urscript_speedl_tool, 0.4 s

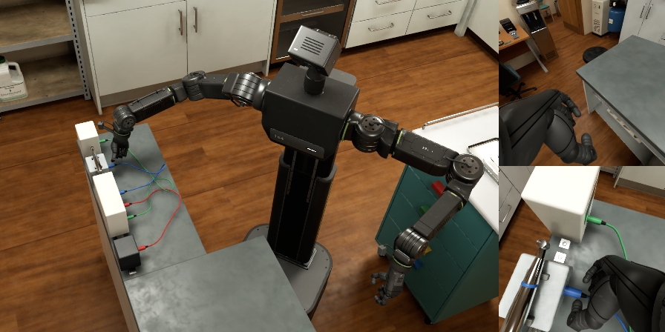R -410 1619 1435, -16 68 -71, -14 70 70, 18, tips 13 18 90, 14 61 91, 5 36 62, -9 34 54, -18 33 48. L 472 1468 838, -46 85 24, -15 -34 93, 18, tips 13 -18 90, 14 -61 92, 5 -36 62, -9 -34 55, -18 -33 50. Base. Camera 1670, 5 74 67, 100 -7 0

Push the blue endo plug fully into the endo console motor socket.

speedl(in_tool([-0.066, -0.088, -0.156, 0.10, -0.33, -0.33]), a=5) # right
rq_move(196) # right
set_thumb([0.000, 0.000, 0.000]) # right
set_index([0.000, 0.000, 0.000]) # right
set_middle([0.000, 0.000, 0.000]) # right
set_ring([0.000, 0.000, 0.000]) # right
set_little([0.001, -0.002, 0.003]) # right
speedl(in_tool([0.000, 0.000, 0.000, 0.00, 0.00, 0.00]), a=5) # left
rq_move(198) # left
set_thumb([0.000, 0.000, 0.000]) # left
set_index([0.000, 0.000, 0.000]) # left
set_middle([0.000, 0.000, 0.000]) # left
set_ring([0.000, 0.000, 0.000]) # left
set_little([0.000, 0.000, 0.000]) # left
set_base([0.000, 0.000, 0.000])
